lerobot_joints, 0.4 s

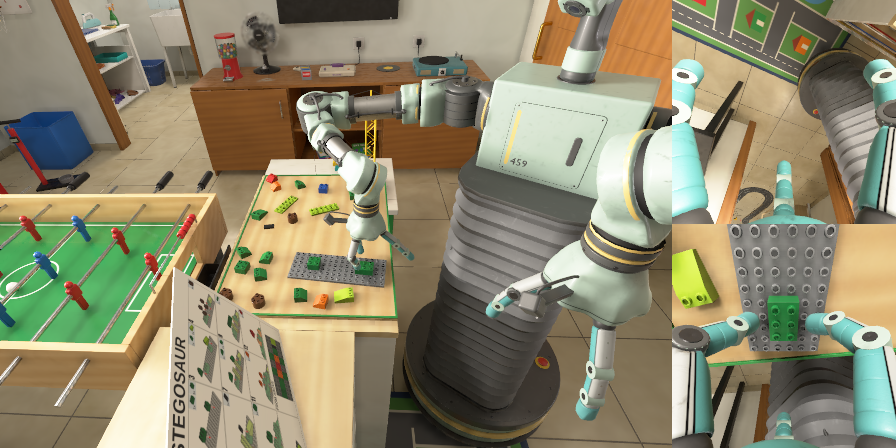R joints 82 63 -99 131 -132 97 42, 344 -286 64, 0 0 -100, -100 3 0, 102, tips 0 -34 147, 27 15 146, -98 56 127. L joints 111 26 -98 81 -110 117 -74, 530 137 305, 0 0 -100, 0 -100 0, 142, tips 0 82 147, 71 -41 147, -71 -41 147. Torso joints 337. Base. Camera 894 92 708, -59 -51 -62, -62 78 -5
{"right_j1.pos": 82.1, "right_j2.pos": 62.9, "right_j3.pos": -98.9, "right_j4.pos": 131.0, "right_j5.pos": -132.5, "right_j6.pos": 97.0, "right_j7.pos": 41.5, "right_grip.pos": 72, "right_thumb_x.pos": 0.0, "right_thumb_y.pos": -33.7, "right_thumb_z.pos": 146.9, "right_index_x.pos": 26.9, "right_index_y.pos": 15.2, "right_index_z.pos": 146.4, "right_middle_x.pos": -97.6, "right_middle_y.pos": 56.2, "right_middle_z.pos": 127.0, "left_j1.pos": 111.4, "left_j2.pos": 25.9, "left_j3.pos": -97.6, "left_j4.pos": 81.4, "left_j5.pos": -110.0, "left_j6.pos": 116.7, "left_j7.pos": -74.0, "left_grip.pos": 100, "left_thumb_x.pos": 0.0, "left_thumb_y.pos": 82.0, "left_thumb_z.pos": 146.6, "left_index_x.pos": 71.1, "left_index_y.pos": -41.0, "left_index_z.pos": 146.5, "left_middle_x.pos": -71.1, "left_middle_y.pos": -41.0, "left_middle_z.pos": 146.5, "t1.pos": 336.6, "forward.pos": 0.0, "left.pos": 0.0, "turn_left.pos": 0.0}

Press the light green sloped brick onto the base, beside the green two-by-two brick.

{"right_j1.pos": 82.8, "right_j2.pos": 59.5, "right_j3.pos": -98.9, "right_j4.pos": 125.4, "right_j5.pos": -130.7, "right_j6.pos": 96.2, "right_j7.pos": 35.5, "right_grip.pos": 74, "right_thumb_x.pos": 0.0, "right_thumb_y.pos": -34.0, "right_thumb_z.pos": 146.9, "right_index_x.pos": 29.8, "right_index_y.pos": 16.8, "right_index_z.pos": 146.6, "right_middle_x.pos": -97.8, "right_middle_y.pos": 56.4, "right_middle_z.pos": 126.7, "left_j1.pos": 111.4, "left_j2.pos": 25.9, "left_j3.pos": -97.7, "left_j4.pos": 81.3, "left_j5.pos": -110.0, "left_j6.pos": 116.6, "left_j7.pos": -74.0, "left_grip.pos": 100, "left_thumb_x.pos": 0.0, "left_thumb_y.pos": 82.0, "left_thumb_z.pos": 146.6, "left_index_x.pos": 71.1, "left_index_y.pos": -41.0, "left_index_z.pos": 146.5, "left_middle_x.pos": -71.1, "left_middle_y.pos": -41.0, "left_middle_z.pos": 146.5, "t1.pos": 336.6, "forward.pos": 0.0, "left.pos": -0.2, "turn_left.pos": 0.0}
